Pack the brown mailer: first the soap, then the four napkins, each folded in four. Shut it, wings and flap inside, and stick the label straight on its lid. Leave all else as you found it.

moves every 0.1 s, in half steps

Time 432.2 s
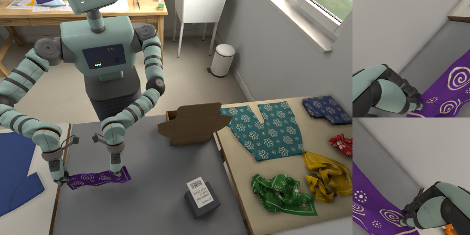C553 R397692311499600499517500401000t513533606i519542606m504541606e327652370 L447692319499600500481500598000t512468606i518458605m504461606e480654407

hold
hold
hold
R501494504
hold
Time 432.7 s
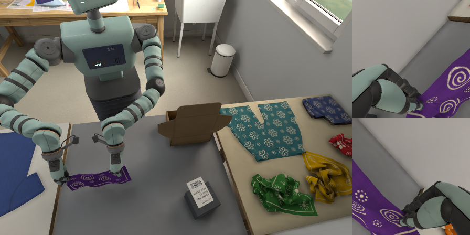C553 R397692311499600499517500401000t513533606i519542606m504541606e327652370 L447692319499600500481500598000t512468606i518458605m504461606e480654407

hold
hold
hold
hold
hold
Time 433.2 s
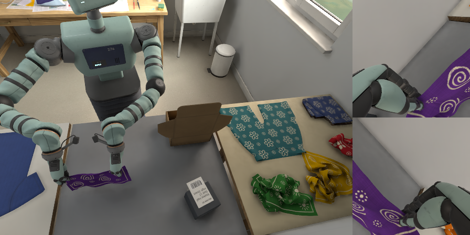C553 R397692311499600499517500401000t513533606i519542606m504541606e327652370 L447692319499600500481500598000t512468606i518458605m504461606e480654407

hold
hold
hold
R497496527 L498496526
R497496539 L496496537e529510509
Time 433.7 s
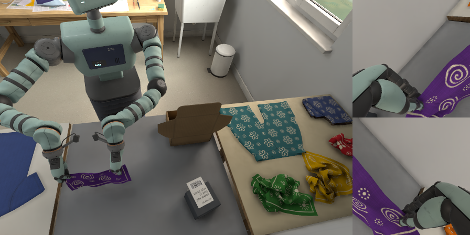C553 R397692314499600499517499401000t513533606i519542606m504541606e326651370 L446692322499600500481500598000t512468606i518458605m504461606e481655408

R503496490 L503496490
R510496437 L510496439
R506498462 L506498464
R498498518 L498498520
R495494553 L495494553
